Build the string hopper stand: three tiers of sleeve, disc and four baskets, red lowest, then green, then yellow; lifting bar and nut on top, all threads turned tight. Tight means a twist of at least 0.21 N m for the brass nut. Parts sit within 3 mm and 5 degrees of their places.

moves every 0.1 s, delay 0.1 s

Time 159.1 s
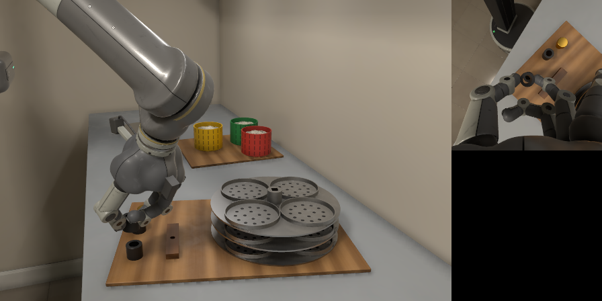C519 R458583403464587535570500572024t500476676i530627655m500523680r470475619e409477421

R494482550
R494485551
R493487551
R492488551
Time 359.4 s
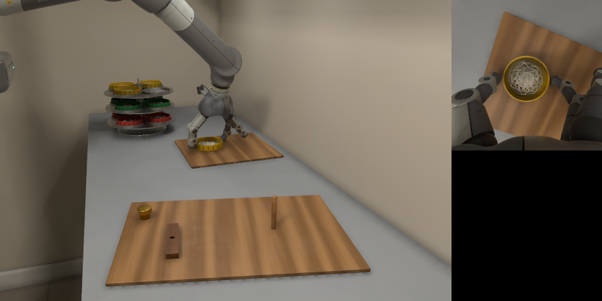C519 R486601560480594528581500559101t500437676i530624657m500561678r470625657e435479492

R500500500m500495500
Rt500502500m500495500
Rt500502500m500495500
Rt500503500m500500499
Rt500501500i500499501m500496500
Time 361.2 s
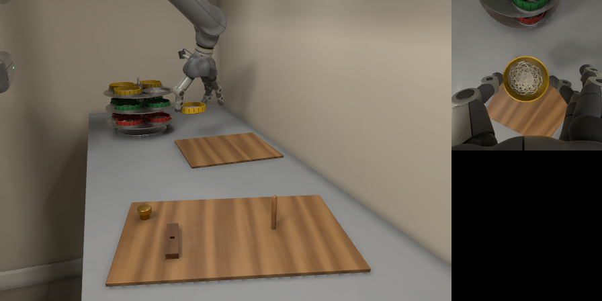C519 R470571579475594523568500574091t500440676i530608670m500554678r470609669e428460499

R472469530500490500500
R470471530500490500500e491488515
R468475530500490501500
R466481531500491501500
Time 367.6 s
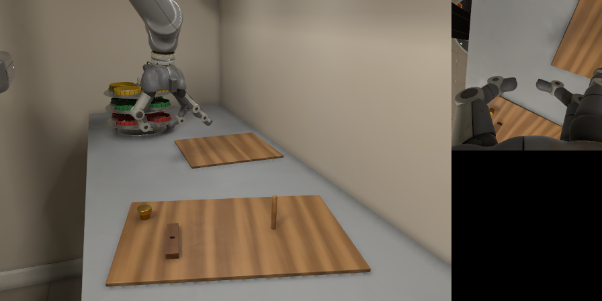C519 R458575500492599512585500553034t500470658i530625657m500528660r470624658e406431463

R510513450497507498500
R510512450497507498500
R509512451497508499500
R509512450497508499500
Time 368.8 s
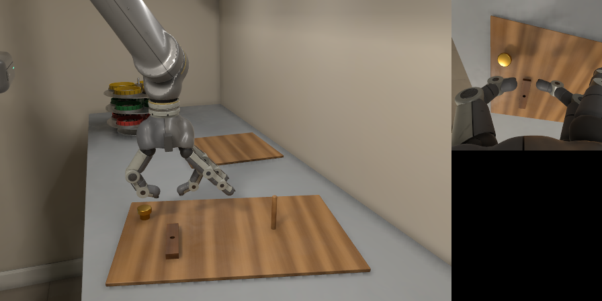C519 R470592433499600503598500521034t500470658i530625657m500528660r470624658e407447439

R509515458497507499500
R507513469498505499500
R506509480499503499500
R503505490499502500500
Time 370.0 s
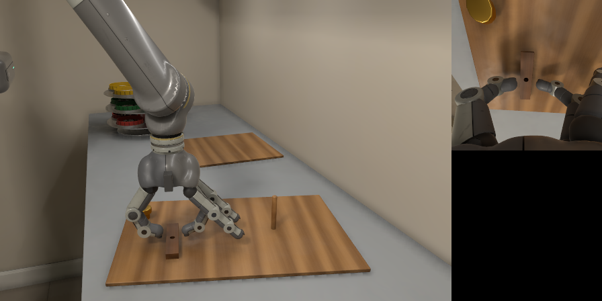C519 R474604415500600500599500512034t500470658i530625657m500528660r470624658e410460432

R500508500
hold
hold
R500501500t500503500m500495500
R500502500t500504500
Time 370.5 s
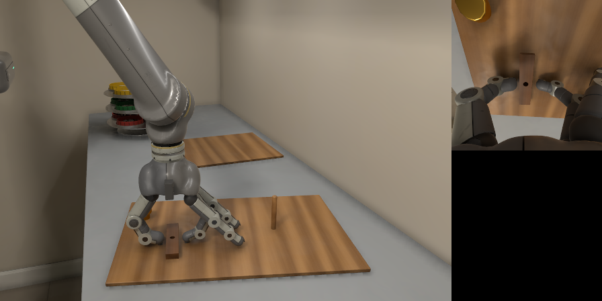C519 R474607415500600500599500512034t500470658i530625657m500528660r470624658e411463431

Rm500495500
Rt500503500m500495500
Rt500503500m500495500
Rt500503500m500495500
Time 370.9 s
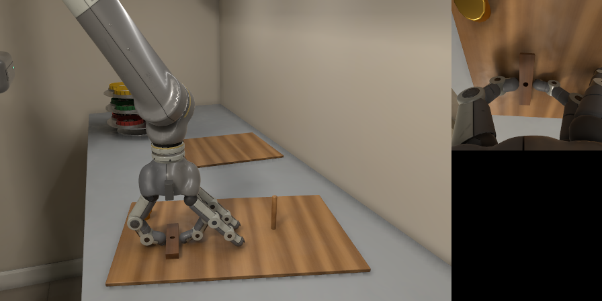C519 R474607415500600500599500512024t500474658i530625657m500521660r470624658e412463431

Rt500504500m500495500
Rt500500499i500499501m500498499
Rt500500499i500496503m500498498r500497502
R500500500i500494505r500495504
R500494500t500502500i500494505m500496499r500495504
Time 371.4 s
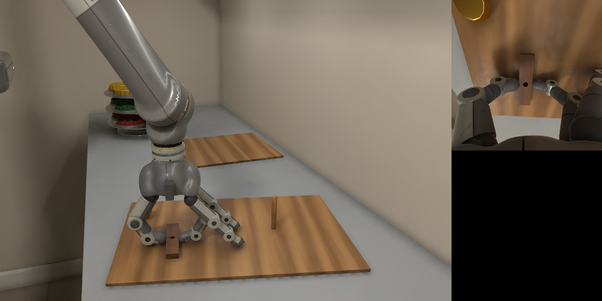C519 R474607415500600500599500512021t500475657i530622659m500519660r470621660e412463431

R499487501i500492506
R496481508
R493478518500499500500t500502499i500494504m500497499r500502498
R490477532500498500500i500496503e493473514
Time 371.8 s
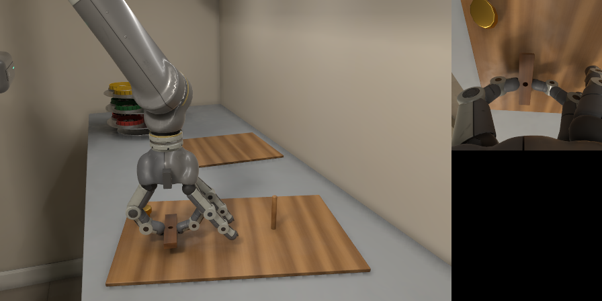C519 R473601418501600500599499512021t500475658i530614665m500518660r470614666e410458433

R486478543500497501500e494470519
R484481548500497501500e495471524
R484484549500497500500e496474526
R484486550500497500500e496476526
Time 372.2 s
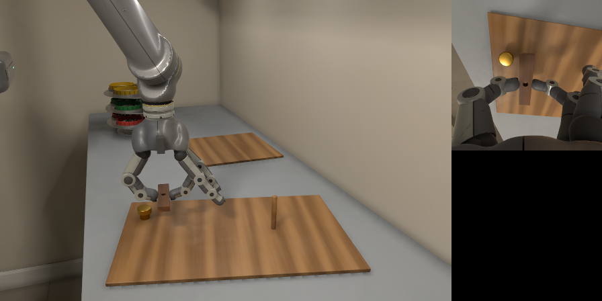C519 R467592437501600500599499516020t500475658i530611668m500518660r470611668e407445441

R484486550500497501500
R483487551
R484487551501498501500
R484487551501497500500
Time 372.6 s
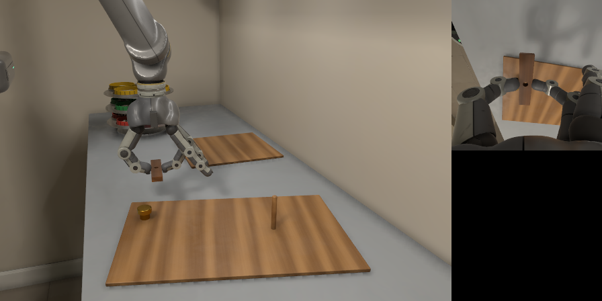C519 R460586459501600499598500519020t500475658i530611668m500518660r470611668e406435454

R484487551500497500500
R484488551500497501500
R484488551500497501500
R484488551
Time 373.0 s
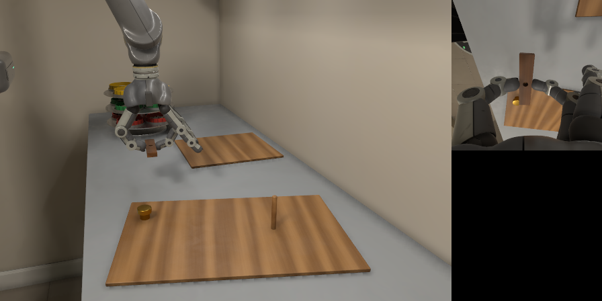C519 R453580482501600499597500524020t500475658i530611668m500518660r470611668e403427468

R484488551501498500500e492490523
R484488551501497501500e492491521
R484487550500497501500e491492523
R484488551
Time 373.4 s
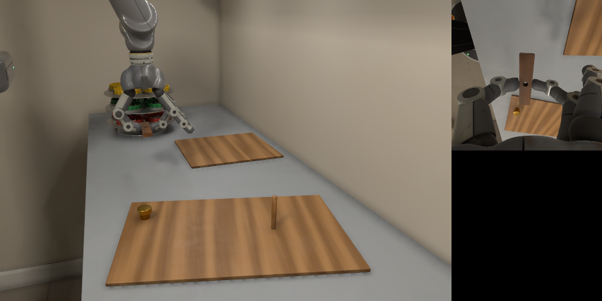C519 R446575505500600499596500527020t500475658i530611668m500518660r470611668e399422480

R484488551501498500500
R484487551501497500500
R484487550500497500500
R484488551500498501500
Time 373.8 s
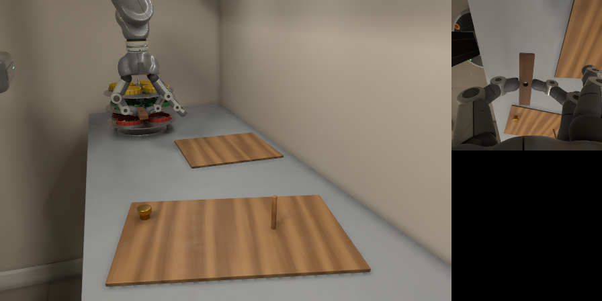C519 R439569527501600499595499531020t500475658i530611668m500518660r470611668e395419491

R484488551501498501500
R484488551501497500500
R484487550
R483487551500498500500
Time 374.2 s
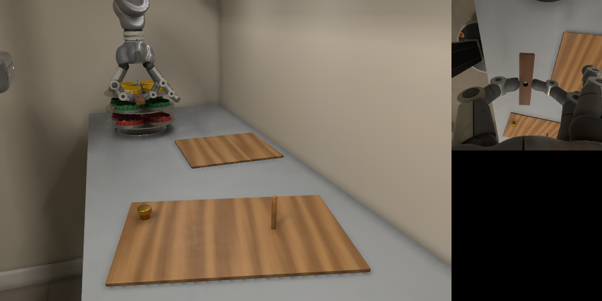C519 R432563550501600500594500534020t500475658i530611668m500518660r470611668e392418501

R483487551500497500500e498503519
R484488550501497500500
R484488549501497500500
R483488551
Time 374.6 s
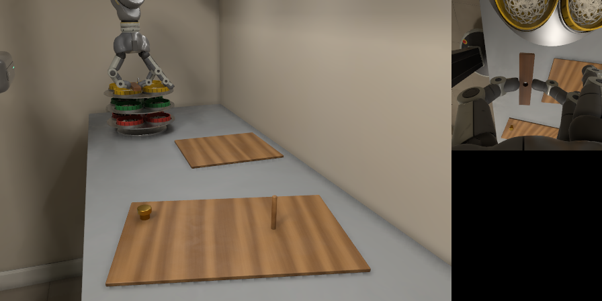C519 R425558573501600500593499538020t500475658i530611668m500518660r470611668e390419510

R483488552500497500500
R484489551500497500500
R484491550501497500500
R485493550501497500500
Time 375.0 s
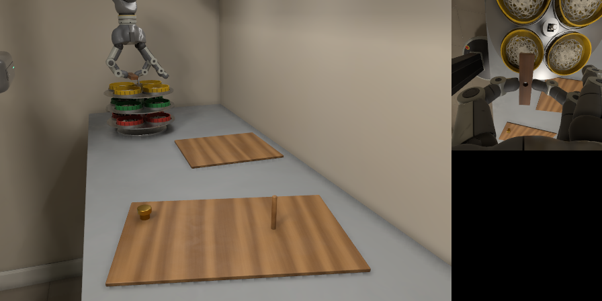C519 R417553596501600499591500541020t500475658i530611668m500518660r470611668e389423522

R487497546501497500500
R491500536
R495502524500498500500
R498502511
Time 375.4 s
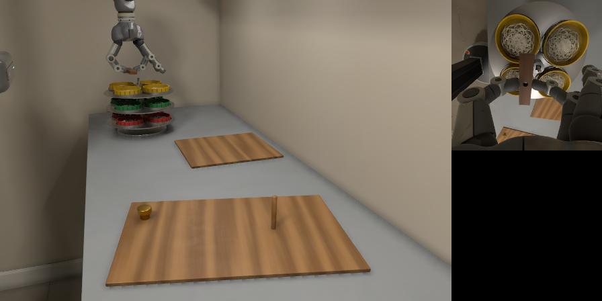C519 R413552614500600499589500545020t500475658i530611668m500518660r470611668e389429533

R500501503501500500500
hold
hold
hold
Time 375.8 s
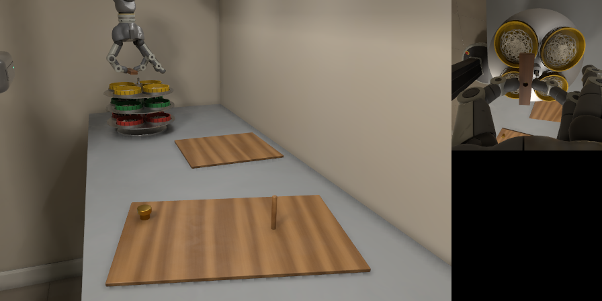C519 R412552616500600500589500545020t500475658i530611668m500518660r470611668e389431535

hold
R506502503e507506501
R513505506
R515509506500499500500
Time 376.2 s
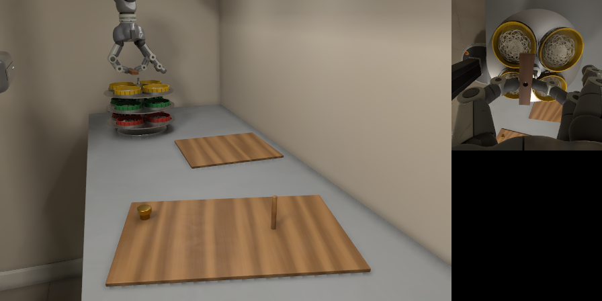C519 R414553617500600500589500545020t500475658i530611668m500518660r470611668e391432535

R512509506
R506509503
R502509500
R500509500
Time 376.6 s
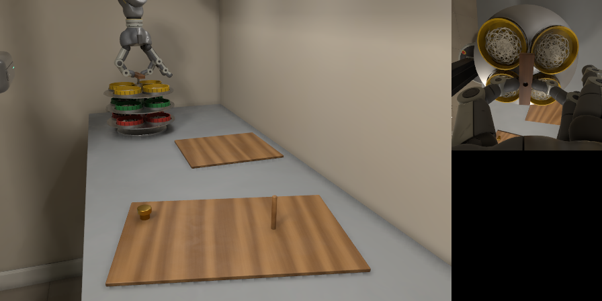C519 R418557619500600500589500546020t500475658i530611668m500518660r470611668e394436538

R500509500
R500510500
R500510500
R499507500
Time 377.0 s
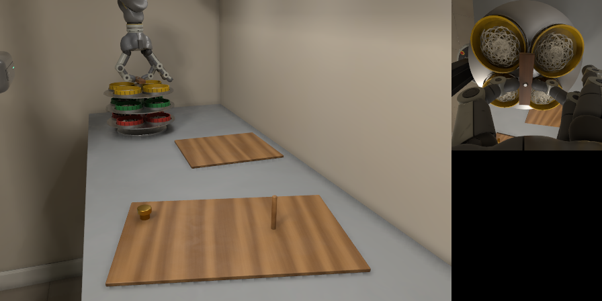C519 R418561619500600500589500546020t500475658i530611668m500518660r470611668e395438539

hold
hold
hold
hold
Rm500498499r500504497
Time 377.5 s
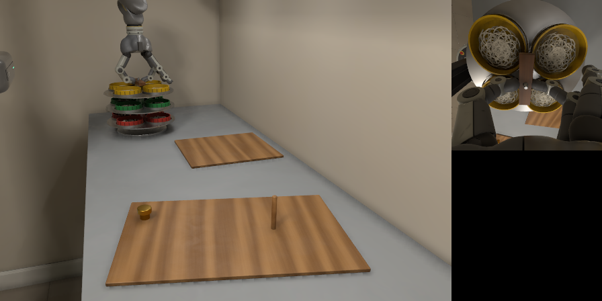C519 R418563619500600500589500546020t500475658i530611668m500518660r470611668e395439540

R500500500t500501500m500499500r500502499
Rt500499500m500501500r500501500
Rt500497500m500502500
Rt500496500m500503500
Rt500495500m500504499
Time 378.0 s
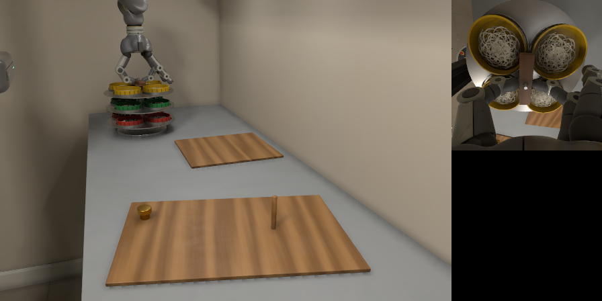C519 R418563619500600500589500546023t500474658i530611668m500520661r470612668e395439540

R500497500t500492500i500507495m500510500r500507495
R500493499t500495500i500510493m500509500r500510492
R502486494500499500500i500511492r500510492
R505481485500497500500i500507494r500509492
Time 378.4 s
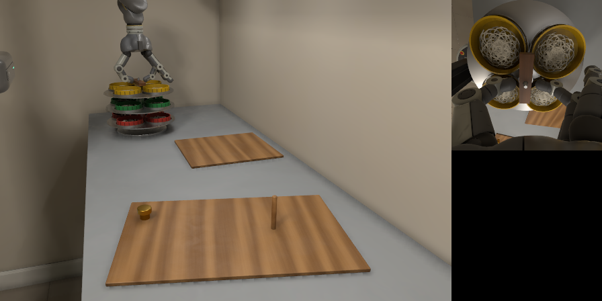C519 R418561619501600500589499546037t500467658i530616664m500528660r470615666e395438539

R510484470500494500500i500504496r500505496
R515491456500492501500i500504497r500505496
R516498449500491501500r500505496
R516503448500490501500r500504496
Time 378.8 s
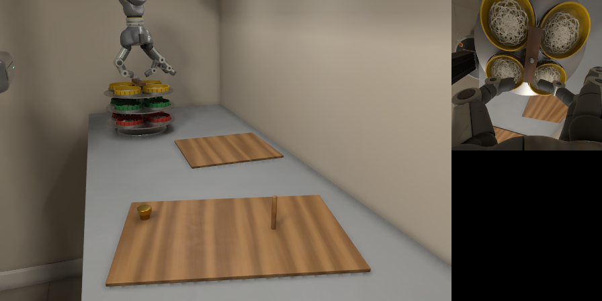C519 R422555607501600500584499554041t500466658i530621660m500531660r470621661e394431529

R514506448500490500500e506489467
R514508448499491500500r500502498
R514509448499491501500r500504496
R513510448499491501500
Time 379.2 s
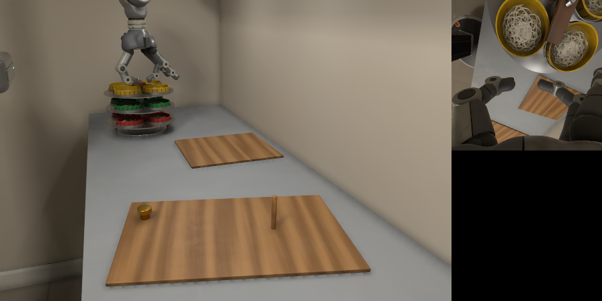C519 R429557583500600501575499566041t500466658i530625657m500531660r470621660e396425514

R512511448500491500500
R512511448500491500500r500503497
R512511448499491500500
R512512448499491500500
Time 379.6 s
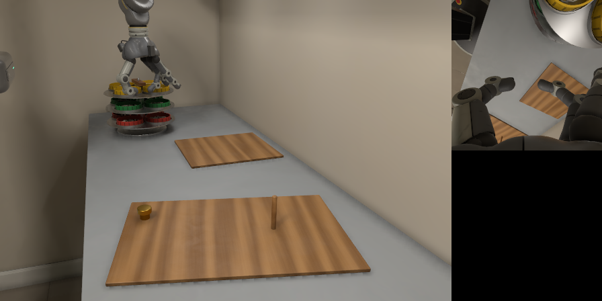C519 R434562560500600501565499576041t500466658i530625656m500531660r470622660e397422502

R511512449499490500500
R511512449499490500500r500503497e505501472
R511512448500491500500
R510513448500491500500
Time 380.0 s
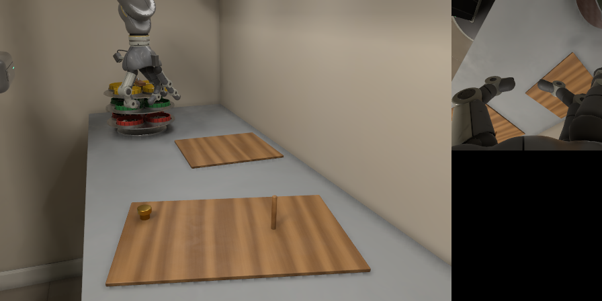C519 R439568537500600500553500585041t500466658i530625656m500531660r470621661e398422490

R510513448499491499500r500503497
R510512448499490499500
R510512449499490500500r500503497
R510513448499490500500r500503497
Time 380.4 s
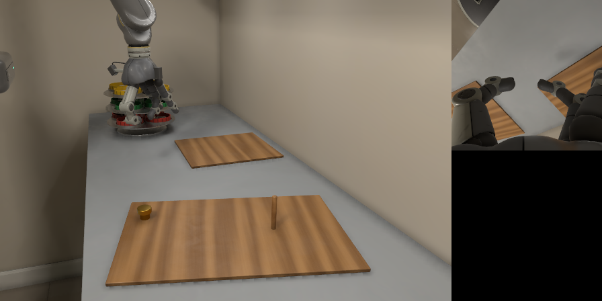C519 R443573514500600500539500592041t500466658i530625656m500531660r470619662e400423477

R510513448500490500500r500503497
R509513448500490500500r500503497
R509513448499490499500
R510513449499490499500e501512467
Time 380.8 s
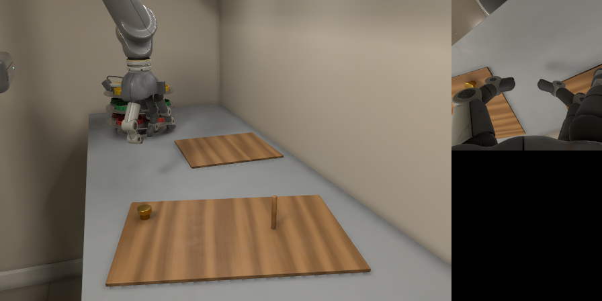C519 R447579491500600501524500597041t500466658i530625656m500531660r470617664e401427464

R509514449500490500500e500515464
R509515448500490500500r500506495e499516467
R509516448499490500500e499517469
R509516450499490499500
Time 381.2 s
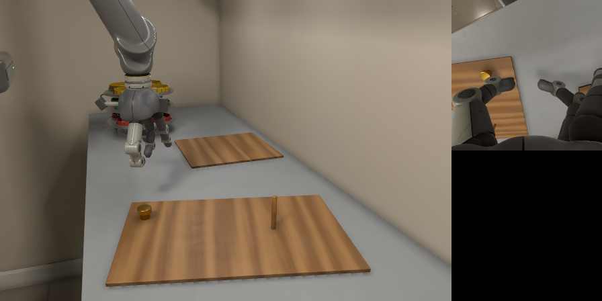C519 R451586468500600501508499600041t500466658i530625656m500531660r470616664e401433448

R508518452500491499500r500505496
R507519455500491500500r500505496
R505516467499494500500r500505496
R504512480499497500500r500504496
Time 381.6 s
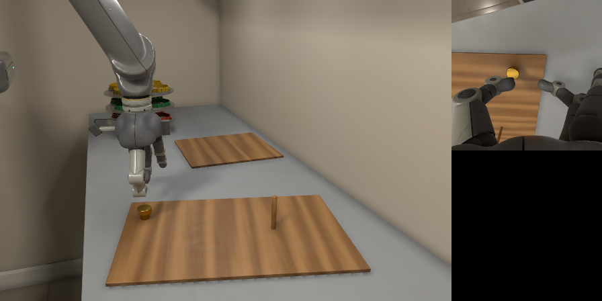C519 R454594446500600501493499600041t500466658i530625656m500531660r470621661e400443434

R502506491
Rr500503497
hold
Rr500503497
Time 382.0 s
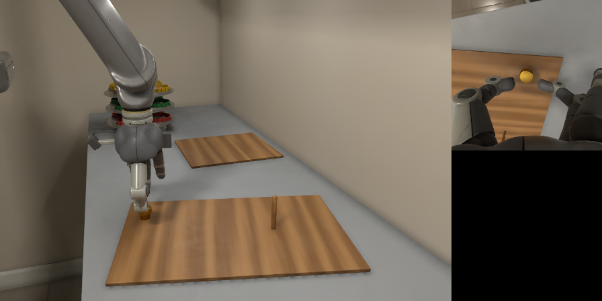C519 R455597440500600500490500600041t500466658i530625656m500531660r470621660e400446431

Rr500504496
R500500500
hold
hold
R500509500
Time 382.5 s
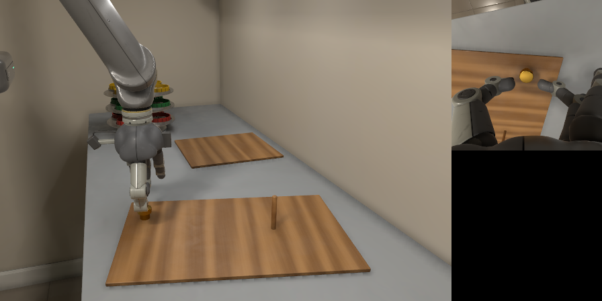C519 R455597440500600500490500600041t500466658i530625656m500531660r470621660e400446432

R499517500
R500518500500499499500
R500515500
R499508500
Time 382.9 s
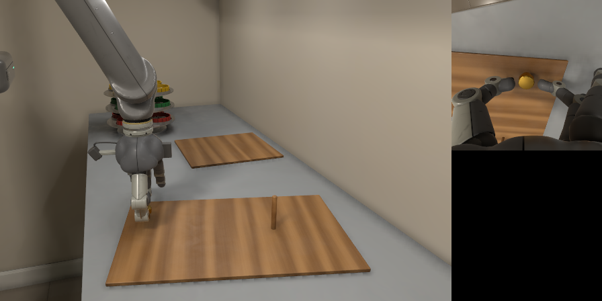C519 R455603440500600500489500599041t500466658i530625656m500531660r470621660e403450431

hold
hold
R500500500t500505500m500495500r500503497
R500501500t500506500
Rm500495500
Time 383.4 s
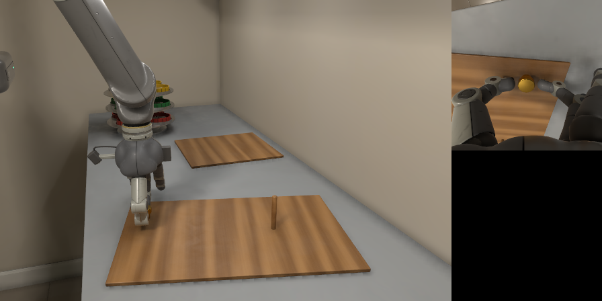C519 R455605440501600500489500599040t500467658i530625656m500530660r470621660e404451431

Rt500504500m500495500r500504496
Rt500503500m500495500
Rt500503500m500495500
Rt500499499i500499501m500497498r500504496
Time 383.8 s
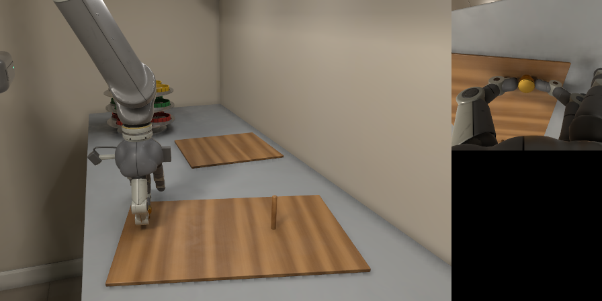C519 R455605440501600500489500599028t500472658i530625656m500524661r470620661e404451431

Rt500502498i500494505m500493496r500502499
Rt500505497i500493506m500489494r500497502
Rt500506497i500493506r500494505
Rt500508497i500492506m500489496r500492506
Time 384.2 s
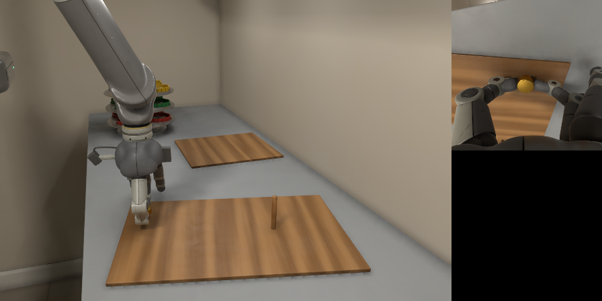C519 R455605440501600500489500599026t500472658i530620661m500522659r470618662e404451431

R500499500i500492506r500492506
R500493500i500492506r500493505
R500487502i500492505
R497484512500498501500i500492505r500501499
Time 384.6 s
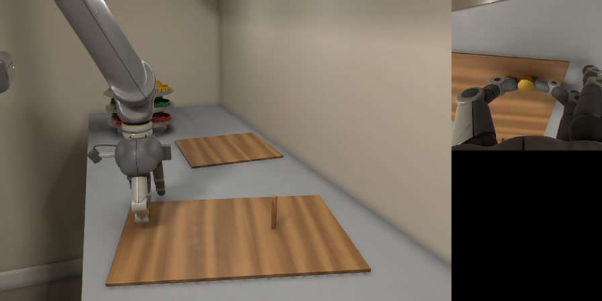C519 R455603440501600500489500599026t500473658i530611668m500522660r470607671e404451431

R494483523500496501500i500492505
R492481534500493500500i500492505r500502499
R490480543500491500500e498481520
R489481547500490501500
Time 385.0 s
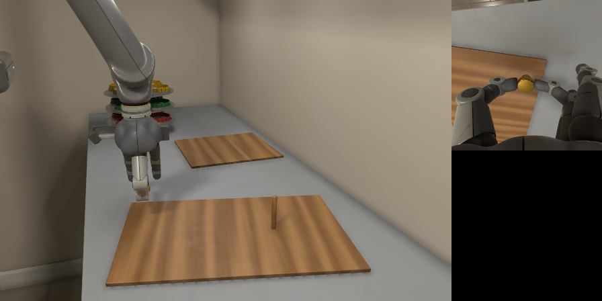C519 R453595452501600500481500598026t500473658i530601674m500522660r470604673e402443437

R489481547500489501500
R489481548500488500500
R489482548500489500500
R489482548500489501500
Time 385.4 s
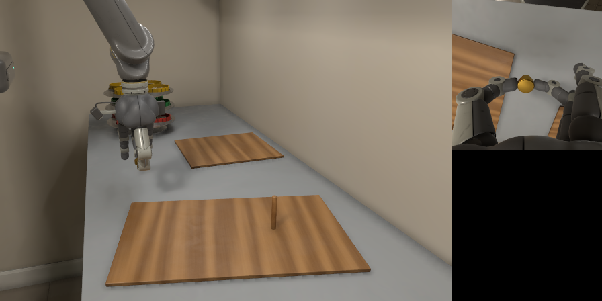C519 R448587473501600499465501594026t500473658i530599675m500522660r470606671e402435448

R490482548501489501500
R490482548501489500500
R489483548500489500500e499491518
R490483549500488500500e500493517
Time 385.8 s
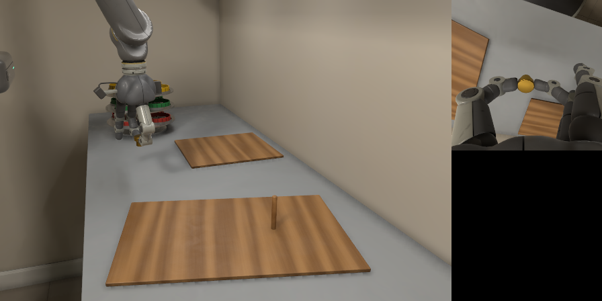C519 R443579495500600499449501586026t500473658i530599675m500522660r470606671e401429458

R490483548501488501500e500494519
R490483548501489501500e500495520
R490483549500489500500e501496519
R490483549500488500500e501497520
